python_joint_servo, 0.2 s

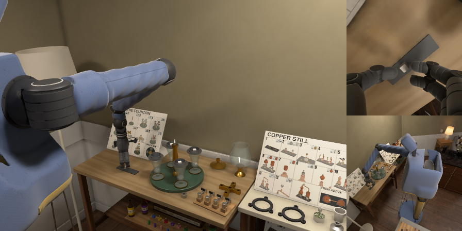R joints 90 15 -122 90 -58 0 -45, 755 -10 36, 0 0 -100, -87 -50 0, 23, tips 0 -24 159, 15 22 160, -15 22 160. Torso joints 903. Base. Camera -540 -864 891, 87 36 -35, 36 -93 -6
arm.servo_j([1.565, 0.254, -2.134, 1.563, -1.007, -0.006, -0.785])
arm.gripper.move(0.023)
arm.move_thumb(0.000, -0.024, 0.159)
arm.move_index(0.015, 0.022, 0.160)
arm.move_middle(-0.015, 0.022, 0.160)
torso.move(0.903)
base.move(0.000, 0.000, 0.000)

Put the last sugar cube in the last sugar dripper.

arm.servo_j([1.551, 0.244, -2.141, 1.545, -1.004, -0.012, -0.795])
arm.move_thumb(0.000, -0.025, 0.159)
